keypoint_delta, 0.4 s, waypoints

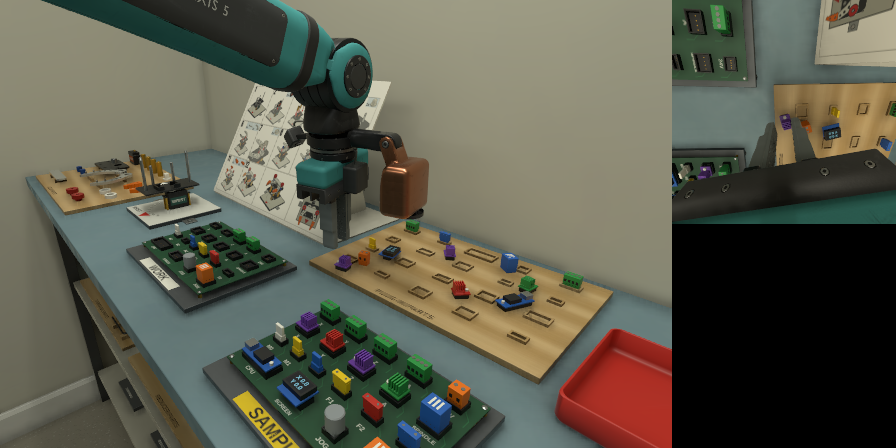R 0 249 567, 3 100 6, 56 -6 83, 21. Camera 313, 0 38 93, 100 0 0

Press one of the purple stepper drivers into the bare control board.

R511507495502501501501500502
